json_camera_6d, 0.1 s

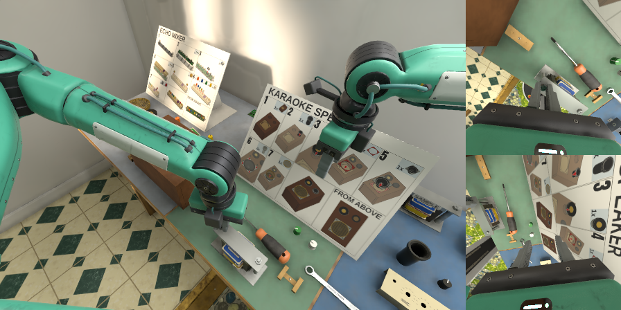R 207 20 486, 1 68 73, 69 -53 49, 50. L -28 165 530, 0 68 73, 96 19 -18, 12. Base. Camera 594, 0 -68 -73
{"right": {"position": [0.207, 0.020, 0.486], "rotation": [-0.725, -0.501, 0.472, 0.688, -0.535, 0.490], "gripper": 0.050}, "left": {"position": [-0.028, 0.165, 0.530], "rotation": [0.263, -0.705, 0.659, 0.965, 0.192, -0.180], "gripper": 0.012}, "base": [0.000, 0.000, 0.000]}

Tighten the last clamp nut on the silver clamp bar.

{"right": {"position": [0.207, 0.019, 0.485], "rotation": [-0.725, -0.501, 0.472, 0.688, -0.535, 0.490], "gripper": 0.050}, "left": {"position": [-0.029, 0.164, 0.530], "rotation": [0.692, -0.534, 0.486, 0.722, 0.504, -0.474], "gripper": 0.008}, "base": [0.000, 0.000, 0.000]}
